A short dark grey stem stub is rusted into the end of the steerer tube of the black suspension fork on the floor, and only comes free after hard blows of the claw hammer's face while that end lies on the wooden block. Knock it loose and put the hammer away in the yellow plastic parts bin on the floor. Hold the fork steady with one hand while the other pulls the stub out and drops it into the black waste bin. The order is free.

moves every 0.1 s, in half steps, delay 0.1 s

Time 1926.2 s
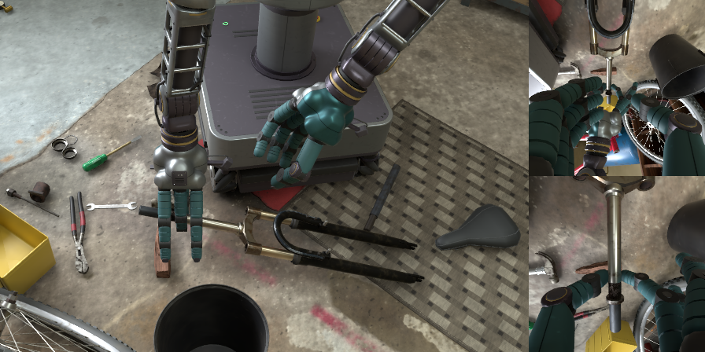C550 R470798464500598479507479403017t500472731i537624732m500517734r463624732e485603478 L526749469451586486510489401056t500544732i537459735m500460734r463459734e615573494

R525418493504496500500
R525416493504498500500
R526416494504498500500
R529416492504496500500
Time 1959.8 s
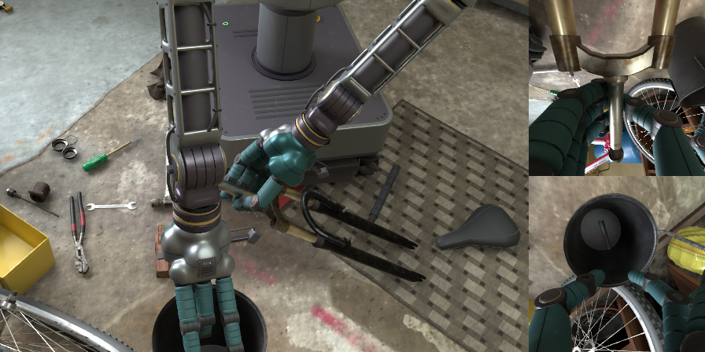C550 R486763382499596471532473409046t500461731i537664707m500535734r463662709e479590474 L506775464443581486509489401000t500513731i537498733m500490734r463494733e614613506

R503492503
R500476515
R497456529r500503497
R491432542
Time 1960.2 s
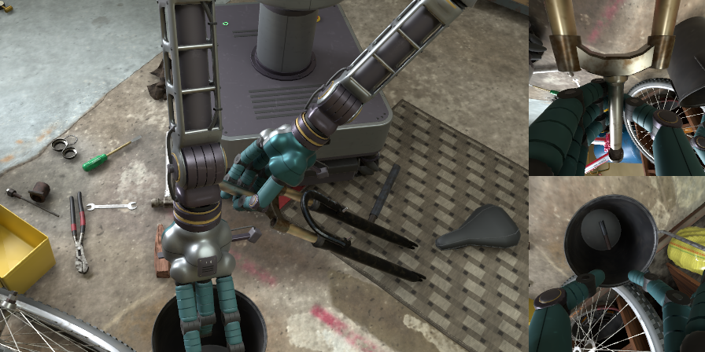C550 R486762383499596471532473409046t500461731i537664707m500535734r463662709e479588474 L506775464443581486509489401000t500513731i537498733m500490734r463493733e614613506

R493424553
R492424562
R495432571506502500500
R496446578508504501500
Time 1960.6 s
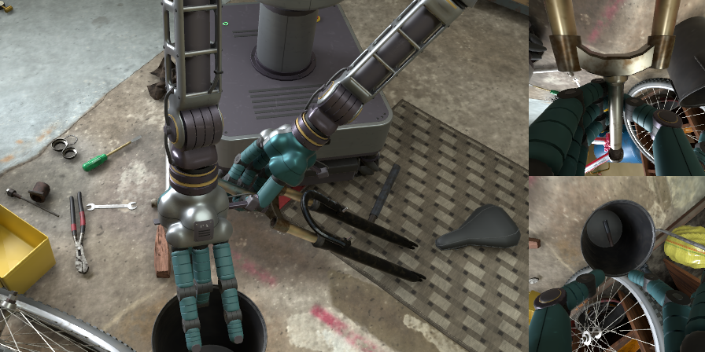C550 R484749392499595469532471410046t500461731i537664707m500535734r463661709e483566470 L506775464443581486509489401000t500513731i537498733m500490734r463493733e614614506

R498456584511506500500
R501470591511508500500
R502476596511508500500
R504480601511508500500
